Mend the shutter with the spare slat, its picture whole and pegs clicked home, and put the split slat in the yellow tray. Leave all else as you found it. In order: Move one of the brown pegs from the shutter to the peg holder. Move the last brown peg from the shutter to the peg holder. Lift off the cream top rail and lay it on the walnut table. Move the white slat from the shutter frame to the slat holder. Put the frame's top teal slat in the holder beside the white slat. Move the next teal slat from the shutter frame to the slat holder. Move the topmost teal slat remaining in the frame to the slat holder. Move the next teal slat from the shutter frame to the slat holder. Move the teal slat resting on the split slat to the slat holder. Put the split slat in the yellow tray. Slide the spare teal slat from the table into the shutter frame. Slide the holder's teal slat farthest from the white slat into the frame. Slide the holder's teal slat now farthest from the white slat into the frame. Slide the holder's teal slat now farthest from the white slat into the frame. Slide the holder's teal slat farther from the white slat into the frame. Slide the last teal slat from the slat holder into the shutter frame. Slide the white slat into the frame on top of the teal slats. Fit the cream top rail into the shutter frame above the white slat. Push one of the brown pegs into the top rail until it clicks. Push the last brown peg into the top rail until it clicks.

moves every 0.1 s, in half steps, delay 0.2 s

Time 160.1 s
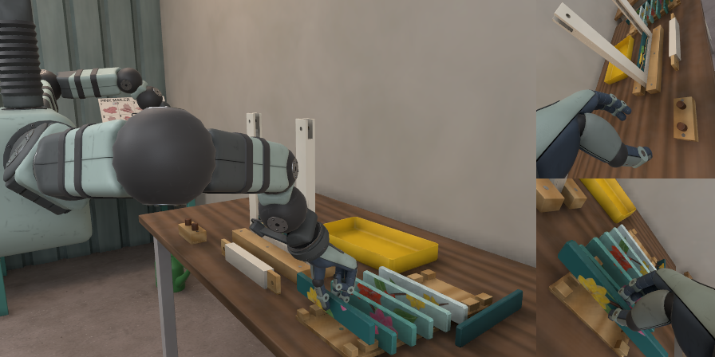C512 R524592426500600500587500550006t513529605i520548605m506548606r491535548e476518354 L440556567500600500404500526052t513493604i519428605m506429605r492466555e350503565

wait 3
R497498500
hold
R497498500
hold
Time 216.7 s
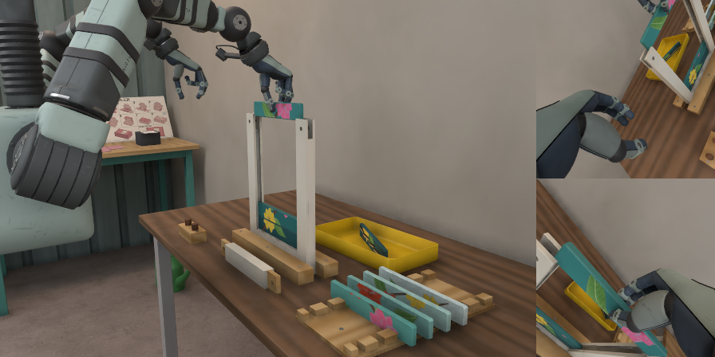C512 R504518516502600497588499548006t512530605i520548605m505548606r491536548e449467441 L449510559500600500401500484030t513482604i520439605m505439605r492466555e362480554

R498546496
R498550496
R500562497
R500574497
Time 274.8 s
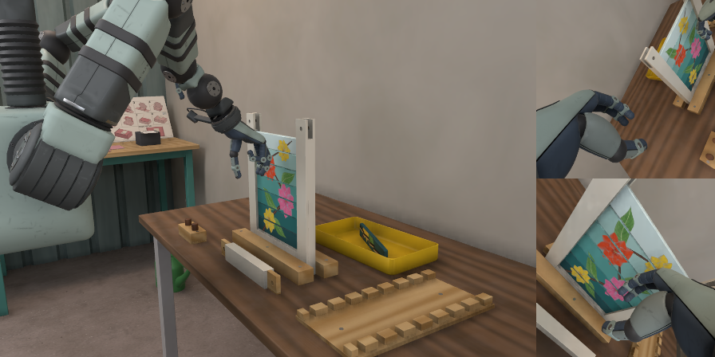C512 R487554498500600498587501550040t512513605i520566606m505566606r492534555e463469429 L449510559500600499401500484030t513482604i520439605m505439605r492466555e362480555

R494596481
R494588481503500500500e530548540
R493568485e526542532
R495548489e518532523
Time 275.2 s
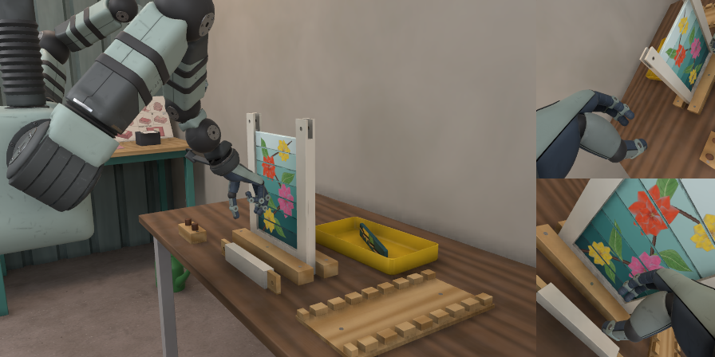C512 R486576495499600499587501550040t512513605i520566606m505566606r492534555e469477437 L449510559500600500401500484030t513482604i520439605m505439605r492466555e362480555

R498524493
hold
hold
hold
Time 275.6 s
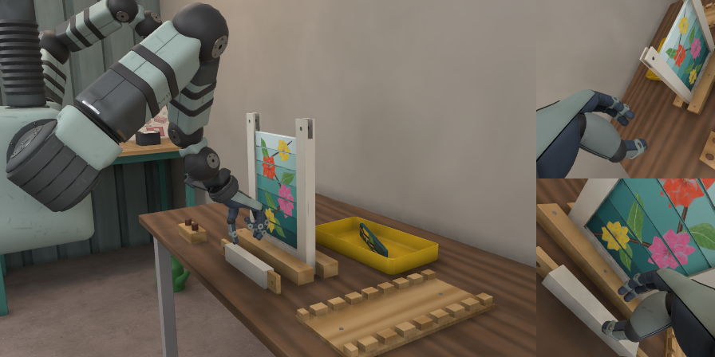C512 R485587493499600500587500550040t512513605i520566606m505566606r492534555e473483442 L449510559500600500401500484030t513482604i520439605m505439605r492466555e362480555

hold
hold
R501498498
R500498500
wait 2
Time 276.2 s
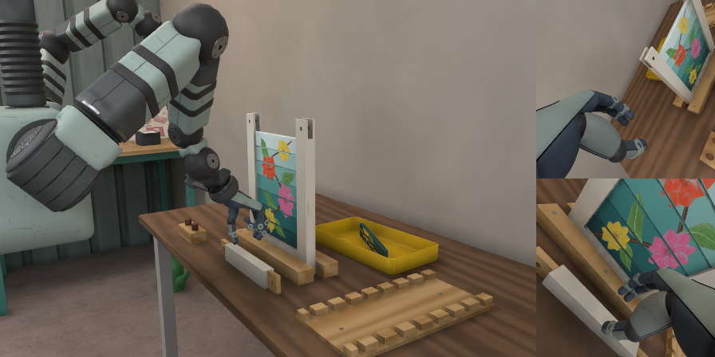C512 R485587493500600500587500550040t512513605i520566606m505566606r492534555e473483442 L449510559500600500401500484030t513482604i520439605m505439605r492466555e362480555

hold
R501516496
R501534496
R500546497
R500550497
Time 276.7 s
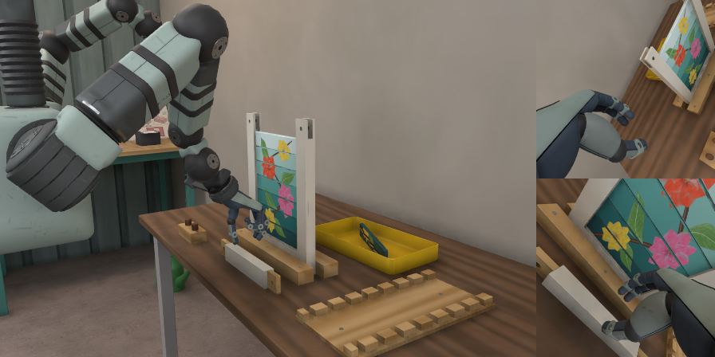C512 R485588493500600500587500550040t512513605i520566606m505566606r492534555e473484443 L449510559500600500401500484030t513482604i520439605m505439605r492466555e362480555

R500544497
R500534497
R500518497
hold
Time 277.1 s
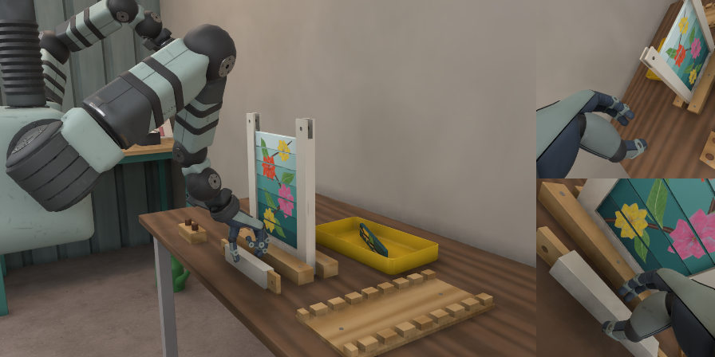C512 R485598493499600500587500550040t512513605i520566606m505566606r492534555e476491448 L449510559500600499401500484030t513482604i520439605m505439605r492466555e362480555

hold
Rt501509500i497494500m498494500
Rt502516500i498492501m497491502
Ri499492501
Ri500492501m499491501
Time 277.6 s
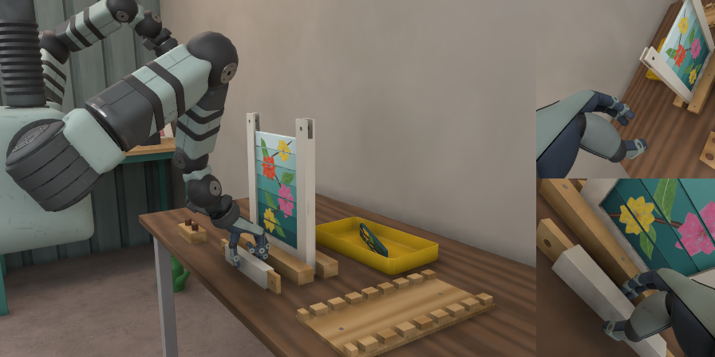C512 R485600493500600500587500550038t512514605i520565606m505565606r492534555e476493449 L449510559500600500401500484030t513482604i520439605m505439605r492466555e362480555

Rt501510498i500492500m500489498
Rt501514496i500492500m501488498
Rt501517495i500492500m501488497
Rt501519494i499491499
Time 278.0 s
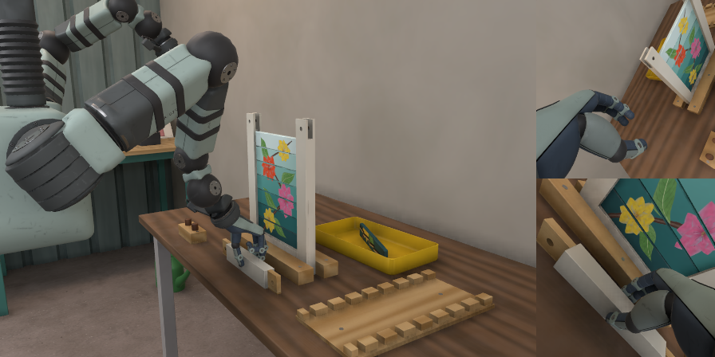C512 R485600493500600500587500550020t514524606i519557607m502557608r492534555e476493449 L449510559500600500401500484030t513482604i520439605m505439605r492466555e362480555

Rt500521493i499489498
Rt500522493
Rt500524492
hold
R500496497
